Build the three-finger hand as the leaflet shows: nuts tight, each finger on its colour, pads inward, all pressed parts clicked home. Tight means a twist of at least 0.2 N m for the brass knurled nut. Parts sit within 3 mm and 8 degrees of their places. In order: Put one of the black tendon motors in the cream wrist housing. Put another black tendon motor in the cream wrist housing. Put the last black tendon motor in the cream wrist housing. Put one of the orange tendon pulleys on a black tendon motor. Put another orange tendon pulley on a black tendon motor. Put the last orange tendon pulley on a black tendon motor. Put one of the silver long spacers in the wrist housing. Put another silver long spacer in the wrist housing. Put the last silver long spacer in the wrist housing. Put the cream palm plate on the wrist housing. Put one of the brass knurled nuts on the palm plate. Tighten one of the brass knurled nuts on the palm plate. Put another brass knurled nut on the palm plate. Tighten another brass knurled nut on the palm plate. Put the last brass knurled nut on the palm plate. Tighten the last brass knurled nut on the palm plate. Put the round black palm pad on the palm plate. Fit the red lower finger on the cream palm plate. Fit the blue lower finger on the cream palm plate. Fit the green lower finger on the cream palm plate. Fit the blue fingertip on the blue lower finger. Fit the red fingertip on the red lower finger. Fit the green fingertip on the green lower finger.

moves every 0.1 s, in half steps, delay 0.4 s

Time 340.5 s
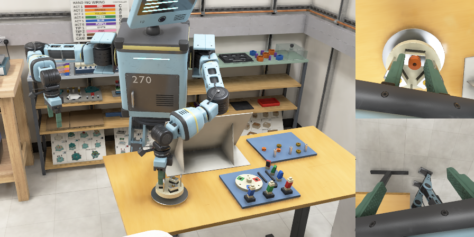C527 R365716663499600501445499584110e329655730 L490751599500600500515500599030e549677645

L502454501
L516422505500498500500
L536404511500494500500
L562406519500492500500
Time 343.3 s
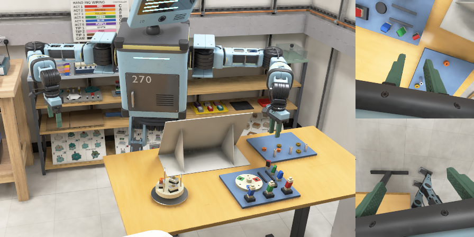C527 R365716663499600501445499584110e329655730 L621722652500600500456499590034e622653728

L519582591501488498500
L506582585501490498500
L502582578500490500500
L500570555500492500500
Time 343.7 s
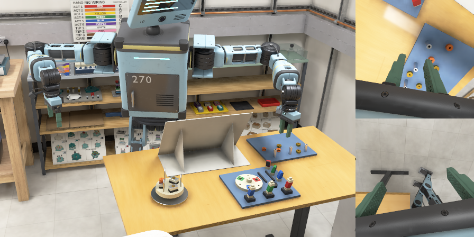C527 R365717663499600501445499584110e329655730 L635737673499600501445499584034e620652742

L502548530e499508504
L500526512e499508504
Le500502500
L500500500500500500500
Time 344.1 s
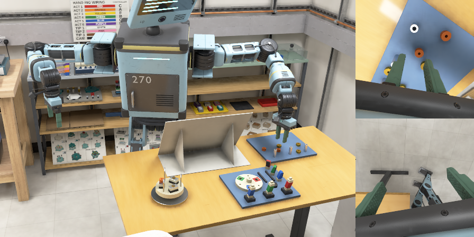C527 R365716663499600501445499584110e329655730 L635751687500600501440499580034e619651747

hold
L500502500
L500522500498500499500
L498542499
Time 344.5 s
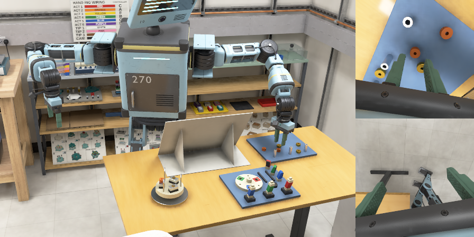C527 R365716663499600501445499584110e329655730 L636754689500600501440499580034e619652747

L498550499
L500544500
L499526502
L499508502
hold
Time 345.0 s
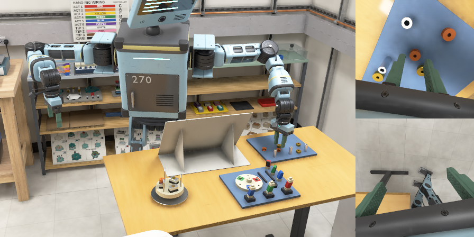C527 R365716663499600501445499584110e329655730 L635762689500600500440500580034e620653743

hold
L500500500499500502479
hold
hold
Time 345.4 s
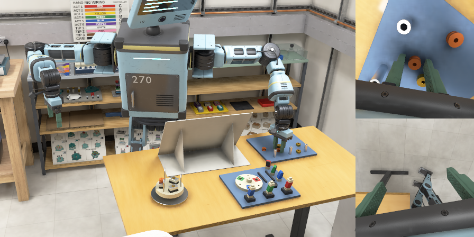C527 R365716663499600501445499584110e329655730 L635765689500600500440500580034e620654740

hold
L500496500
L501478498
L502456494500500500490e494494527
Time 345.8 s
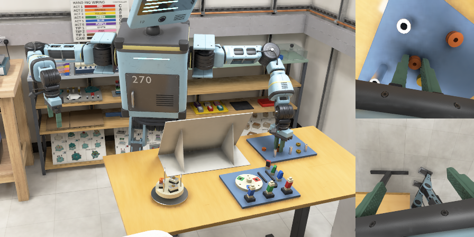C527 R365716663499600501445499584110e329655730 L635765689499600500440500580021e620654741

L499428476e493492529
L497406453e495492518
L497400431e502496494
L496404418e507502471
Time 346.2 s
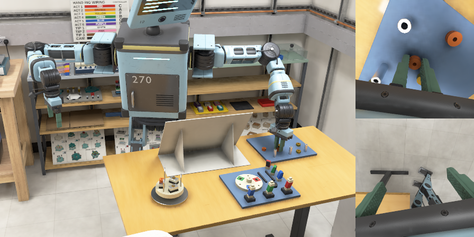C527 R365716663499600501445499584110e329655730 L635762689500600500440500580021e620653744

L487408410e509506461
L474416409e509508449
L452428409e509508442
L428442413
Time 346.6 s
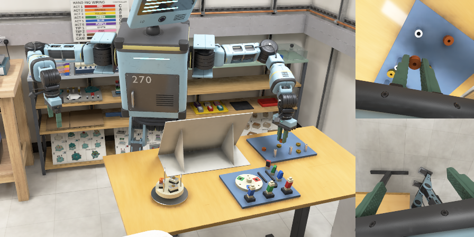C527 R365716663499600501445499584110e329655730 L635742677500600499440500580021e620652744

L412456419
L401470426
L392480432
L388488437
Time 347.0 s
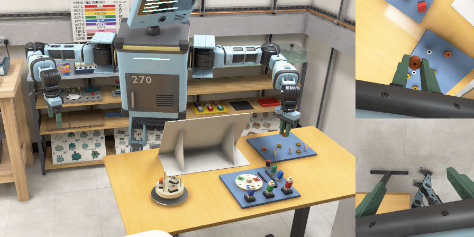C527 R365716663499600501445499584110e329655730 L625724656500600499440500580021e622654732

L385496442
L381500444
L383504445
L383506445e470506404
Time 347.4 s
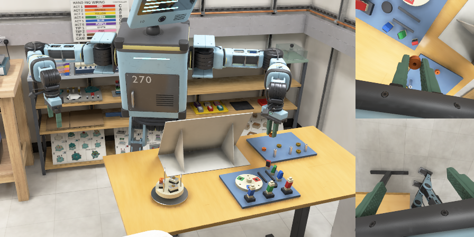C527 R365716663499600501445499584110e329655730 L602719641500600500440500580021e621655716

L383508445
L384510443
L384516443
L386518445
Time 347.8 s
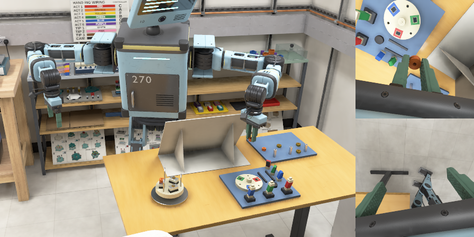C527 R365716663499600501445499584110e329655730 L580719630500600500440500580021e616658695

L386520445
L388526444e419512416
L388530444
L390532442
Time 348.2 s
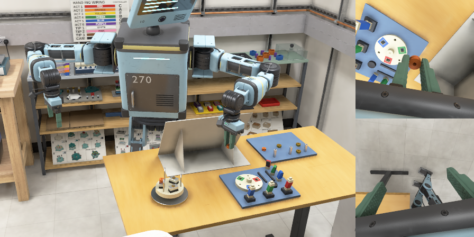C527 R365716663499600501445499584110e329655730 L555722618500600500440500580021e604661674

L391538443
L391540443
L398546448
L411554454
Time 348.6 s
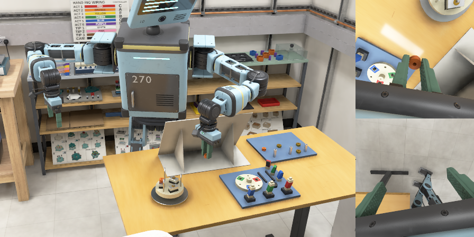C527 R365716663499600501445499584110e329655730 L530728606500600500440500580021e584665656

L444554468
L477548485
L496528495
L501510498
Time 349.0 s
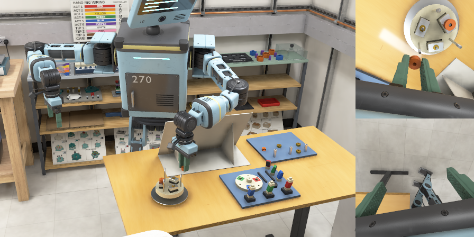C527 R365716663499600501445499584110e329655730 L505739594500600501440500580021e560671646

hold
hold
hold
L500504500502500501500
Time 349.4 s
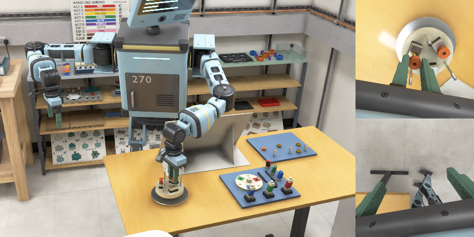C527 R365716663499600501445499584110e329655730 L502745592500600500440500580021e555674646

L500506500
L498508499
L499506497
L498508499
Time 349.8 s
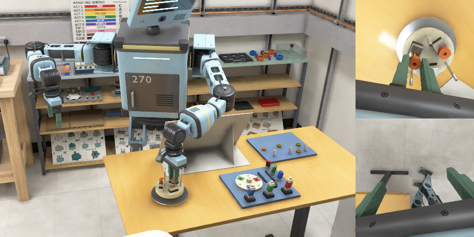C527 R365716663499600501445499584110e329655730 L502746592499600500440499580021e555674646

L500510500
L500512500
L500512500
L500510500
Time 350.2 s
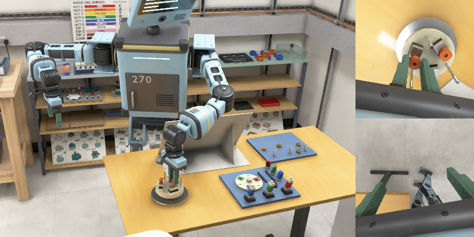C527 R365716663499600501445499584110e329655730 L502747591499600500440499580021e554675646

L500510500
L500510500
L500512500
L500512500
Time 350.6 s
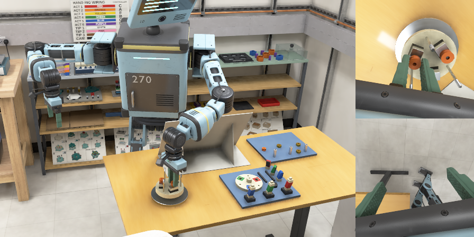C527 R365716663499600501445499584110e329655730 L502750591499600500440499580021e554676646

L500516500
L501502498
L500500500
hold
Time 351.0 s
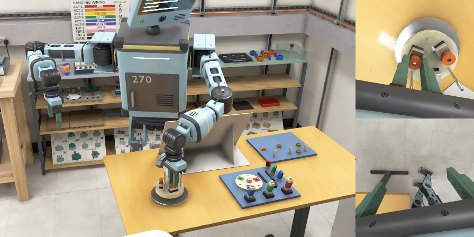C527 R365716664499600501445499584110e329655730 L502751591499600500440500580021e553677646

hold
hold
hold
L500502500500500500515
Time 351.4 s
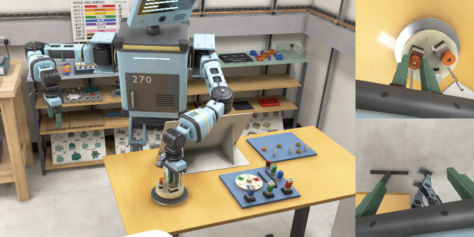C527 R365716663499600501445499584110e329655730 L502751591499600500440499580021e554677646

L500502500501500498509
hold
hold
hold
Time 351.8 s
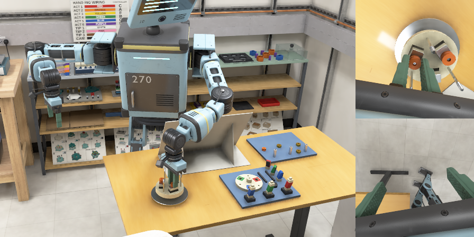C527 R365716663499600501445499584110e329655730 L502751591499600500440500580021e553677646

hold
L502480501
L505456503
L527434510499496502500
L554426523500492500504
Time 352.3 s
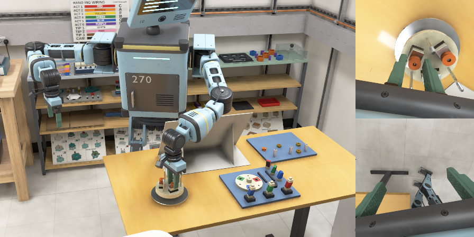C527 R365716663499600501445499584110e329655730 L502751591500600501440500580030e553677646

L582434535500488500500
L599450543502484501500
L608460547502482501500
L608462547500484500500
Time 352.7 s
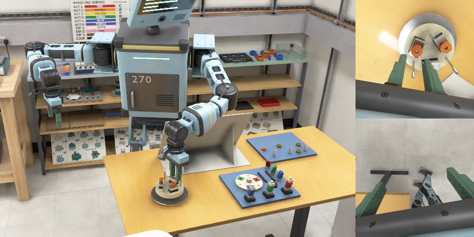C527 R365716663499600501445499584110e329655730 L509736595500600500437500578034e563670647

L610466548501484498500
L610470548503484499500
L611474546502484501500
L612478544500484500500
